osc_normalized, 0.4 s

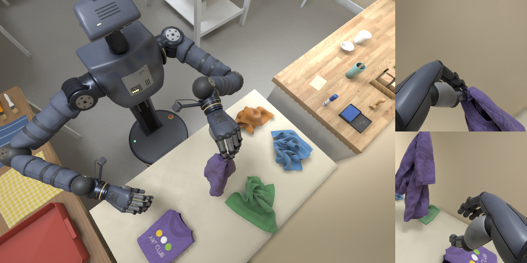R 525 -253 1065, 40 55 -73, 78 22 59, 47, tips 15 16 124, 21 78 126, 4 79 125, -12 79 122, -28 81 110. L 624 29 1282, 69 -21 -70, -67 20 -72, 0, tips 16 -43 124, 21 -56 127, 4 -54 126, -13 -47 121, -27 -49 109. Base. Camera 684 -140 1839, -29 26 -92, 63 78 2

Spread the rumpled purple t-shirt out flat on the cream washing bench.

[0.094, 0.182, 0.106, 0.279, 0.024, -0.236, 0.01, 0.000, -0.029, 0.004, 0.000, 0.014, -0.001, 0.000, 0.000, 0.000, 0.000, 0.000, 0.000, 0.000, 0.000, 0.000, 0.091, -0.021, 0.019, 0.011, 0.029, 0.154, 1.00, 0.000, 0.000, 0.000, 0.000, 0.000, 0.000, 0.000, 0.000, 0.000, 0.000, 0.000, 0.000, 0.000, 0.000, 0.000, 0.000, 0.000, 0.000]
